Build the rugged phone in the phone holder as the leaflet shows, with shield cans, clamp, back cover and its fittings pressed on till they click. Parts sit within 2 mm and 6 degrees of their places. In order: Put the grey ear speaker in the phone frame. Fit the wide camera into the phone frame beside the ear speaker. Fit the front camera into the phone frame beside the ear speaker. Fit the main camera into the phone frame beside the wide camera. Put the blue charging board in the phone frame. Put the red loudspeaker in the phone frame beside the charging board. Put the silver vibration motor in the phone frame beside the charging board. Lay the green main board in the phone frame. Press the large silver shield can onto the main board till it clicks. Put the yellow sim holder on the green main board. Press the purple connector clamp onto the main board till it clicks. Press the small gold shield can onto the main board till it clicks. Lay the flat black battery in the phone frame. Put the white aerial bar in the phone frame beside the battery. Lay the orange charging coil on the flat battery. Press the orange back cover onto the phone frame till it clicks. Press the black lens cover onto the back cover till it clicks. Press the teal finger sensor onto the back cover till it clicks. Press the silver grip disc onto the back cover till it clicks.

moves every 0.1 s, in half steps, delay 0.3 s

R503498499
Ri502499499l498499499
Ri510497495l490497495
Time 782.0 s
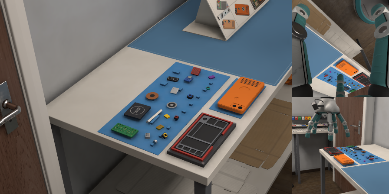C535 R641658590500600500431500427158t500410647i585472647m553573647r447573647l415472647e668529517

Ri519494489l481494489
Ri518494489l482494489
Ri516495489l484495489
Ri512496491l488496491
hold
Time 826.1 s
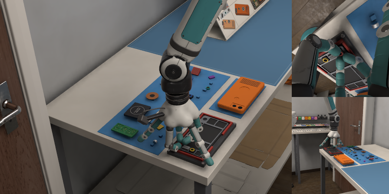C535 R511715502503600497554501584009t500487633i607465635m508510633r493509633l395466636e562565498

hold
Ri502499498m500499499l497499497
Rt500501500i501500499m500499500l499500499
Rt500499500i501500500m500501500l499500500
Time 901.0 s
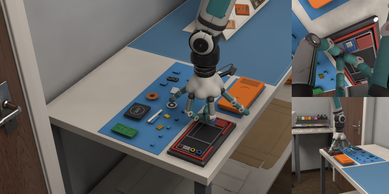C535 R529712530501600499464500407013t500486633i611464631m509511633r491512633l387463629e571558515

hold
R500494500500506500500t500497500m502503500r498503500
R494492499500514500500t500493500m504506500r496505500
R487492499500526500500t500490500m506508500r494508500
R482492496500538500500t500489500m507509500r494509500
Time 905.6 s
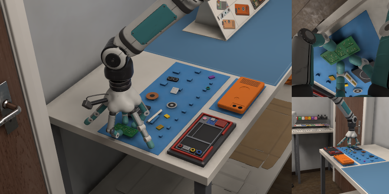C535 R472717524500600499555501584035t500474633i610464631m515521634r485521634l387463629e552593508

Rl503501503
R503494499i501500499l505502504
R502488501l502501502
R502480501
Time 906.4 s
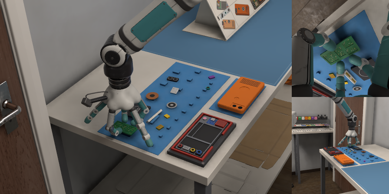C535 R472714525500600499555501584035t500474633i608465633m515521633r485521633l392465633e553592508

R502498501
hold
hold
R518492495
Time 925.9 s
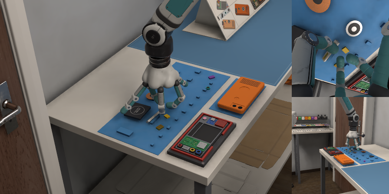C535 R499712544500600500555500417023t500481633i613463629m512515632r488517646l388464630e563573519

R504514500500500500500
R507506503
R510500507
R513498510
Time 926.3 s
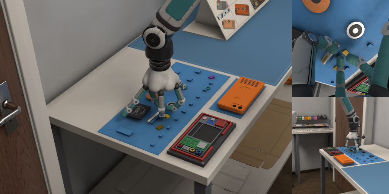C535 R499715544500600499556499417024t500481633i613463629m512515632r487518647l388464630e562575520

R511498509
R506492505
R502488501
R501484498
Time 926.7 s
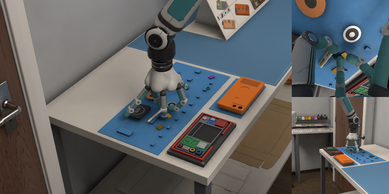C535 R501716545501600500556499417024t500481633i613463629m512515632r487518647l388464630e562575521

R501484498
R502488501
hold
hold
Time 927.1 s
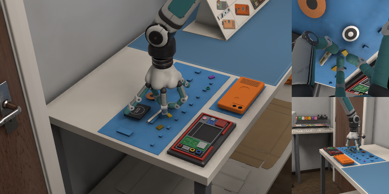C535 R501713545500600500556500417024t500481633i613463629m512515632r487518647l388464630e563574521

hold
R510498492504504502500t500501500m499499500r501499489
R517500481506506505500
R519506478506506505500
R517512481506506505500r500499494
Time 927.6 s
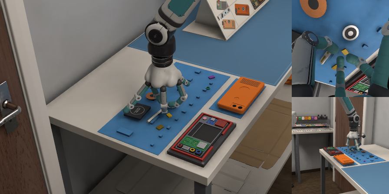C535 R501712546500600500556499417024t500481633i613463629m512515632r487518647l388464630e563573520

R511510490
hold
hold
hold
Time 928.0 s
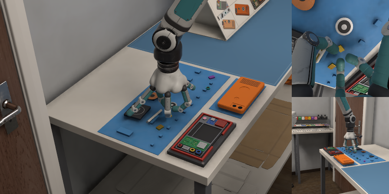C535 R504714542497600505552505415021t500482632i613463629m511514632r489516635l388464630e564570518

R504502502495502496500t500499500m501501500r500501500
R504508502490502493500
R502512501492500494500
R502512501
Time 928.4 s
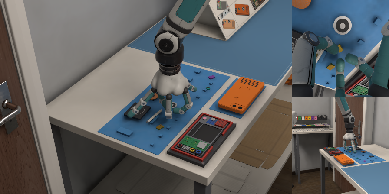C535 R504715541497600505552505414020t500482633i613463629m511514632r489515632l388464630e563570517

R503510499
R503506499
R503502499
hold
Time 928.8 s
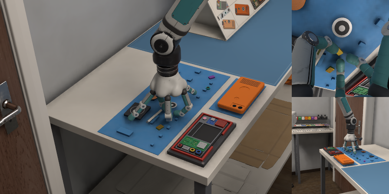C535 R505718541501600500551499414022t500481633i613463629m511515632r489515632l388464630e562574519

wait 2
Rt500504500m498497500r502497500l499500499
Rt500505500m497496500r503496500
Rt500505500m497496500
Rt500505500m497496500r503496500
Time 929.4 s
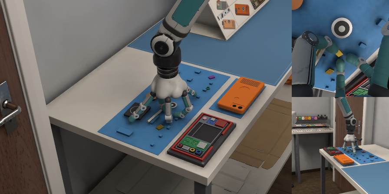C535 R505719541501600500551500414022t500481633i613463629m512515632r489515632l388464630e562575519

Rt500505500m497496500r503496500
Rt500501499m499499499r501499499
Ri499501501l500500499
Ri498501502l501500500
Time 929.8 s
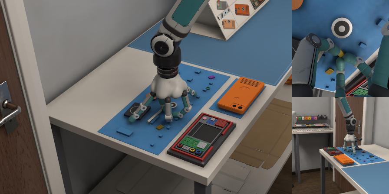C535 R505719541501600500551500414012t500486633i613463629m509512633r492512633l389464631e562575519

R502496501i498501502
R502488501i498501502r500499499l499499499
R504478502
R504472500
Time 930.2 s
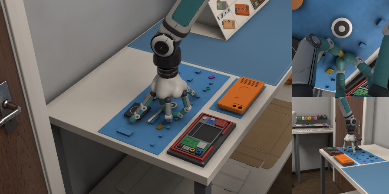C535 R505719541501600500551500414012t500486633i612464630m509512633r492512633l391465633e562575519

R503476499
hold
hold
hold
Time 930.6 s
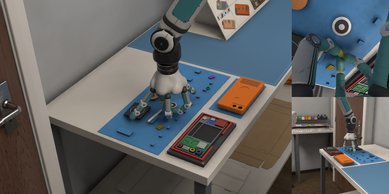C535 R505715541501600500551500414012t500486633i610465632m508512633r492512633l392465634e563572519

hold
R508490486500494500500
R512484468500488500500
R517484444502480501500
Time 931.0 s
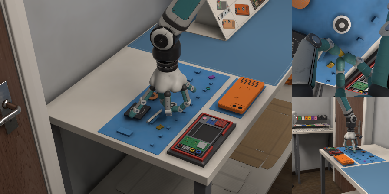C535 R504714541501600500551500414012t500486633i610465632m508512633r492512633l392465634e563571519

R522488427503472499500
R526490413501466498500
R527494407501464498500
R527498411503466499500
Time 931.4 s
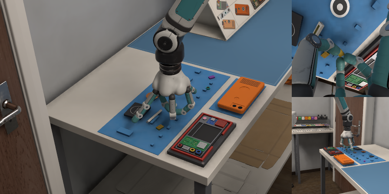C535 R507711532501600501561500421012t500486633i610465632m508512633r492512633l392465634e564567515

R526502419503470499500
R519504438500478500500
R514506460500484500500
R508504482
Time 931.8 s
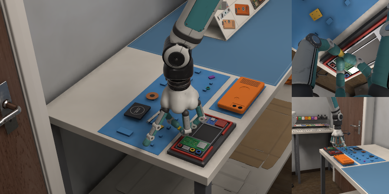C535 R512711512502600503579501439012t500486633i610465632m508512633r492512633l392465634e565562503

hold
hold
hold
R502504501497498503500
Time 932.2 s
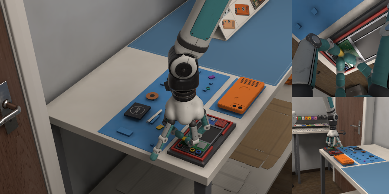C535 R514712505501600504585501448012t500486633i610465632m508512633r492512633l392465634e564561497

R503510503496498505500
R504510502
R505506498
hold
R503498499
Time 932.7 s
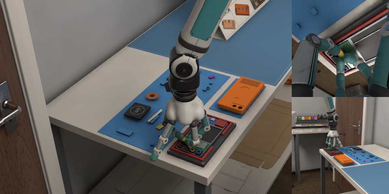C535 R514713505500600502586501448012t500486633i610465632m508512633r492512633l392465634e564562498

hold
hold
Rm500499500l499500499
Rt500499500m500499500r500499500l499500500
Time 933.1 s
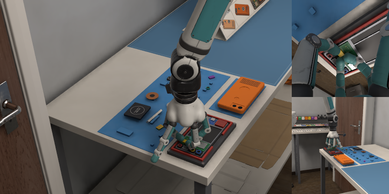C535 R514714505499600502585502448012t500486633i610465632m508512633r491512633l392465634e564562498

Rm500501500r500501500
Rm501501500r499501500
Rt500497500i501500499m502503500r498503500l498499498
Ri502499498l497499497
Ri503499497r499501500l497499497
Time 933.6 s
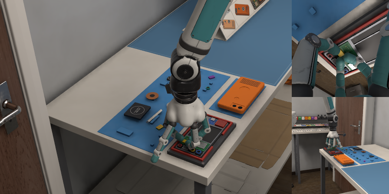C535 R514714505499600502585502448013t500485633i610465632m509512633r491512633l392465634e564562498

Rl497499497
R503494499
R503490499
R502486501
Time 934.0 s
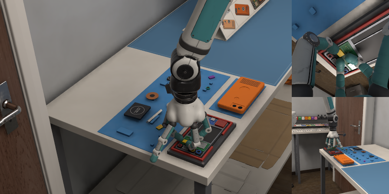C535 R514714505499600502585502448019t500482633i611464630m510514633r490514633l389464631e564562498

R504484502l499500500
R504488502
R503492499
hold
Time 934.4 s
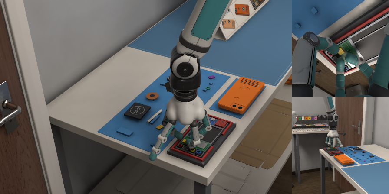C535 R514712505499600502585502448019t500482633i612464630m511514633r490514633l388463629e564561498

R502498501
hold
R502498501500502500500t500499500m501501500r499502500
R503494503500506500500
R505494509500514500500
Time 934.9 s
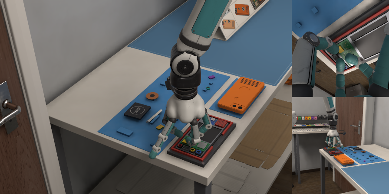C535 R514711505499600502585502448019t500482633i612464629m511514633r490514633l387463629e565560498

R507494514500522500500
R508494517500530500500
R510494522500540500500
R512494527500548500500
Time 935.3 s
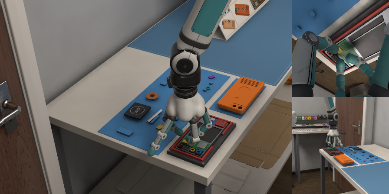C535 R515711506500600502581501442021t500481633i612464629m511515633r489516633l387463629e565560499

R512496532500554500500
R512496536500562500500
R513496539500568500500
R516496542500574500500
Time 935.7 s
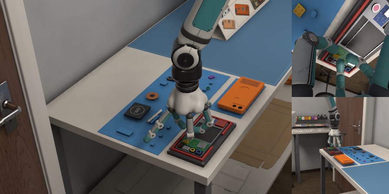C535 R516710511501600502558501419022t500481633i612464629m511515633r489516633l387463629e566559501

R517496545500578500500
R518496548500584500500
R516496551500588500500
R517496554500592500500
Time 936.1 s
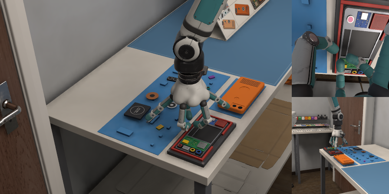C535 R519710520502600501508501400022t500481633i612464629m511515633r489516633l387463629e568559507

R519498555500596500500
R519498555500598500500
R518498557502600501500
R519498559503602499500
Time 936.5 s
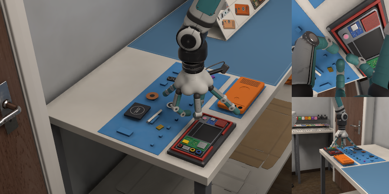C535 R523709532502600500443501418022t500481633i612464629m511515633r489516633l387463629e570559514

R519498559501602498500
R519500559500604500500
R522500558502604501500
R522500558502602501500
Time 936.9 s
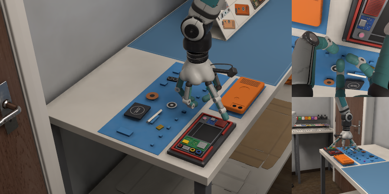C535 R526709545502600499402502482022t500481633i612464629m511515633r489516633l387463629e572559521

R519500559502602501500
R518500557501602498500
R519500555501600498500
R519502555502596501500
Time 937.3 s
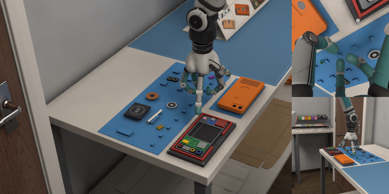C535 R531710557501600498418501557022t500481633i612464629m511515633r489516633l387463629e576560529

R520502553502594501500
R516502551503590499500
R515502549501586498500
R516502547500582500500
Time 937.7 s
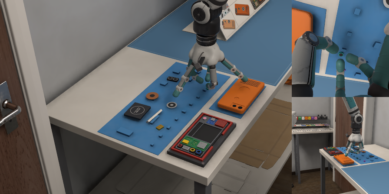C535 R534710570500600499480501598022t500481633i612464629m511515633r489516633l387463629e578562535

R516504542502576501500
R515504540502570501500
R514504537501564498500
R511504534501558498500
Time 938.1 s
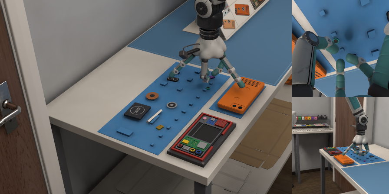C535 R537711581500600499543501590022t500481633i612464629m511515633r489516633l387463629e581565541

R509504528502550501500
R509504524502542501500
R510506518500534500500
R508508512500526500500
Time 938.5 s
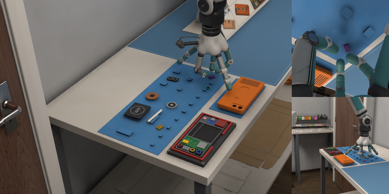C535 R540713588501600499580500560022t500481633i612464629m511515633r489516633l387463629e582568545

R505506509500516500500
R504504506500508500500
hold
hold
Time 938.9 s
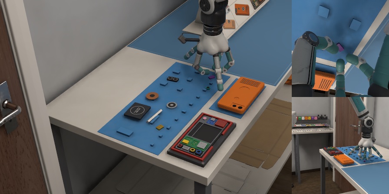C535 R541714592501600499592500540022t500481633i612464629m511515633r489516633l387463629e583570548

hold
hold
hold
R501498498
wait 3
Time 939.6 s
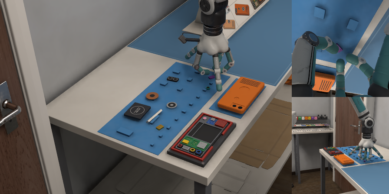C535 R541715593501600499593500538022t500481633i612464629m511515633r489516633l387463629e583571548

R500506496
R500514491502498501500
R501518494
R501514498
R502506501
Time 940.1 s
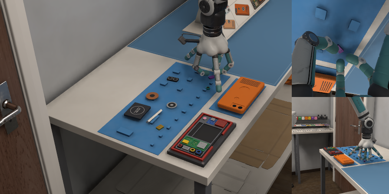C535 R541716592501600499593500538022t500481633i612464629m511515633r489516633l387463629e583571548

hold
hold
hold
Rt500504500m497497500r502497500
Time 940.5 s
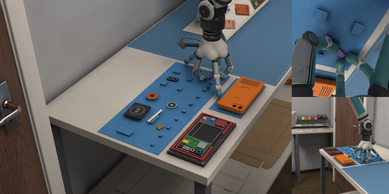C535 R541719592500600500592500539022t500481633i612464629m511515633r489516633l387463629e582573548

Rt500506500m496496500r503496500
Rm496495500r503496500
Rt500501499m500499499
Rt500502498i499500501m499498498r501499498l501500501
R503502499i497501503r501499498l502501502
R503496499i496501503
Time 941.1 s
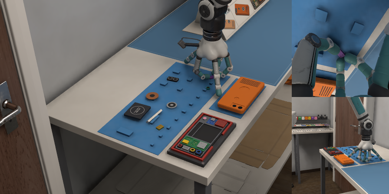C535 R541719592500600500592500539016t500485634i612464629m509513634r490514634l387463629e582573548

R503490499i497501502l502501502
R503486499
R501486498i499500501
R502490496
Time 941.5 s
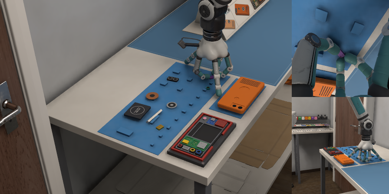C535 R541718591500600500592500539016t500485633i610464632m510513634r490514633l389464631e582573548

R501492494
R499492493
R500490491
R499492488
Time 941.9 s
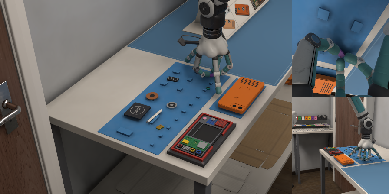C535 R541716591500600500592500538016t500485633i608465633m510513634r490514633l390464632e582571547

R498492486
R499492484
R499492484
R498492481
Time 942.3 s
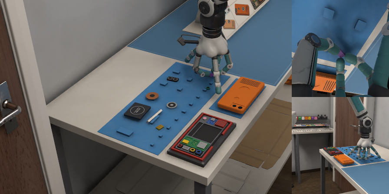C535 R540715589500600500592500538016t500485633i608465634m510513634r490514633l390464632e582570546

R496492480
R497494479
R496494476
R496492476
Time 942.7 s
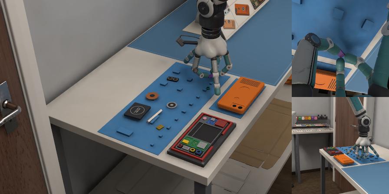C535 R539713585500600500592500538016t500485633i608465634m510513634r490514633l390464632e582568544

R496494474
R495494472
R493494473
R494494471
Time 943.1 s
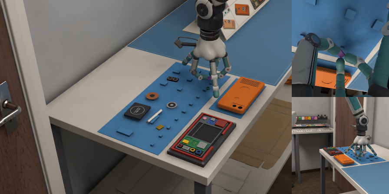C535 R537712580500600500592500538016t500485633i608465634m510513634r490514633l390464632e581566541

R494494469
R494494469
R494496469
R493496468498496499500
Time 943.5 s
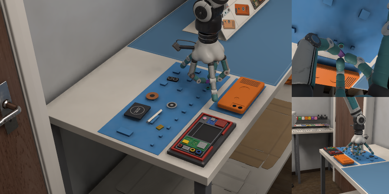C535 R536711574500600500592499539016t500485633i608465634m510513634r490514633l390464632e579564538

R493496468498492499500
R493496466499484502500
R494494464499476502500
R492494464500466500500
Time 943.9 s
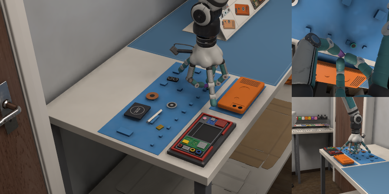C535 R534711567501600500592499540016t500485633i608465634m510513634r490514633l390464632e578562534

R492496464500458500500
R492498464500452500500
R492496465499446502500
R492496465499438502500
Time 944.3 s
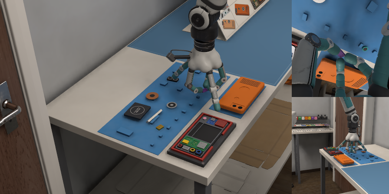C535 R531710559501600500583500556016t500485633i608465634m510513634r490514633l390464632e576561530

R494496464498432499500
R495498463498426499500
R492498464499422502500
R492498464499418502500
